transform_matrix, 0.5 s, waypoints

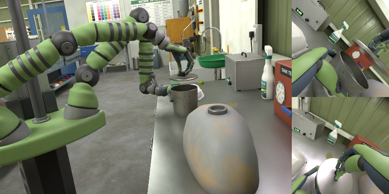R 399 563 1087, 3 15 -99, 72 68 12, 18, tips 15 23 147, 24 55 144, 6 58 145. L 392 562 957, 92 -33 -20, -34 -94 0, 118, tips 17 24 142, 24 -112 143, 7 -112 144. Camera 1217 -343 1331, -75 61 -28, 65 75 -11
right matrix: -0.688 0.725 0.032 0.399 0.721 0.678 0.146 0.563 0.084 0.124 -0.989 1.087; gripper: 0.018; thumb: 0.015 0.023 0.147; index: 0.024 0.055 0.144; middle: 0.006 0.058 0.145
left matrix: 0.190 -0.343 0.920 0.392 -0.074 -0.939 -0.335 0.562 0.979 -0.005 -0.204 0.957; gripper: 0.118; thumb: 0.017 0.024 0.142; index: 0.024 -0.112 0.143; middle: 0.007 -0.112 0.144

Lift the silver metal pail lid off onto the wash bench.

right matrix: -0.688 0.725 0.032 0.424 0.721 0.678 0.146 0.515 0.084 0.124 -0.989 1.087; gripper: 0.003; thumb: 0.017 0.042 0.147; index: 0.021 0.043 0.139; middle: 0.006 0.048 0.140
left matrix: 0.199 -0.342 0.918 0.392 -0.072 -0.940 -0.334 0.562 0.977 0.001 -0.211 0.955; gripper: 0.106; thumb: 0.013 0.010 0.145; index: 0.022 -0.083 0.146; middle: 0.006 -0.093 0.145
